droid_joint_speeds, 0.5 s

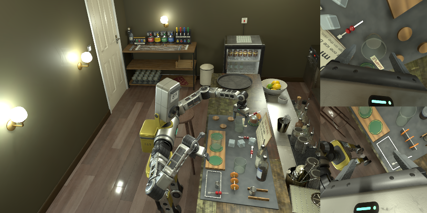R joints 135 83 -88 126 134 -93 -12, 276 -232 223, 18 47 -87, 93 -36 0, 110. L joints 110 40 -101 67 103 -98 -110, 541 294 109, 0 0 -100, -70 72 0, 98. Torso joints 479. Base. Camera 361 -1300 1249, -22 82 -54, 98 20 -8

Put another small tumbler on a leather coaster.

[0.00, 0.00, 0.00, 0.00, 0.00, 0.00, 0.00, 0.00, -0.09, 0.04, -0.06, 0.09, -0.03, 0.15, 0.03, 0.11, 0.000, 0.000, 0.000, 0.000]
